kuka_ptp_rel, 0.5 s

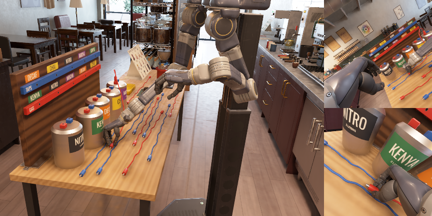R joints -23 19 -11 40 -43 -30 81, 513 -22 22, 10 13 -99, 98 -20 7, 11, tips 14 25 126, 21 51 126, 4 51 125, -13 52 122, -28 53 110. L joints -4 -27 65 129 90 -91 -58, 282 270 395, 38 -30 -88, -78 41 -48, 26, tips 15 -26 125, 21 -67 125, 4 -68 125, -12 -68 121, -28 -70 109. Torso joints 826. Base. Camera 434 1249 734, -13 -92 -37, -99 13 4

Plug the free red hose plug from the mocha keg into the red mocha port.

R: PTP_REL {A1 -0.03, A2 0.08, A3 0.01, A4 -0.12, A5 -0.02, A6 0.02, A7 0.04}
R: GRIP(26.2)
R: SET_thumb({thumb_x 0.0, thumb_y -4.0, thumb_z 1.0})
R: SET_index({index_x -0.2, index_y 7.6, index_z -1.2})
R: SET_middle({middle_x 0.1, middle_y 13.7, middle_z -0.7})
R: SET_ring({ring_x -0.3, ring_y 8.0, ring_z -0.9})
R: SET_little({little_x 1.8, little_y 8.5, little_z 0.1})
L: PTP_REL {A1 -0.11, A2 0.08, A3 0.06, A4 -0.06, A5 -0.06, A6 -0.02, A7 0.03}
L: GRIP(26.7)
